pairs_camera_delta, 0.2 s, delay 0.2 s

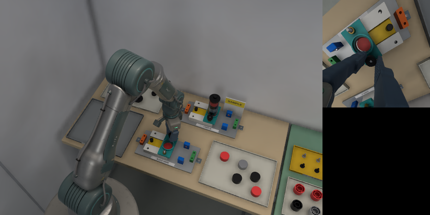R 41 112 1416, 1 61 79, -31 -75 58, 27. Base. Camera 1261, -2 -61 -79

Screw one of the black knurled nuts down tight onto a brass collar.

position x=+12 y=+1 z=-1 rotation rx=+0.4 ry=+33.3 rz=+42.7 grip=-27 | base forward=+0 left=+0 turn_left=+0.0
